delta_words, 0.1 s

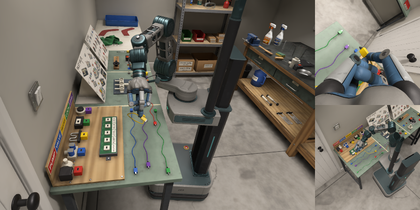R -32 557 684, 9 70 -71, -98 -7 -20, 0, tips 0 21 129, 9 0 156, 0 -19 96, -9 0 156. Base. Camera 834, 5 59 80, 100 -8 0

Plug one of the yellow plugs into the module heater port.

R left 36 down 18 near 2 tipnear 4 ccw 15 tipleft 16 open 1t500507492i489500493m500495502r511500493 B500500500
